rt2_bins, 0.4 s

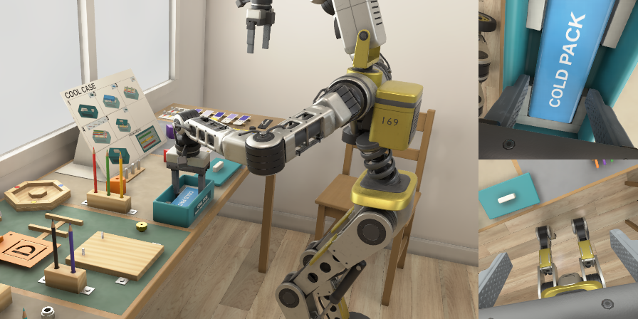R 402 -39 398, 0 0 -100, 0 -100 0, 110. L 404 377 45, 1 -9 -100, 99 15 0, 63. Base. Camera -264 1500 654, 39 -85 -36, -90 -44 6

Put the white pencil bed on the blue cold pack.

0 128 128 128 128 128 128 0 128 128 132 128 128 128 92 128 128 128
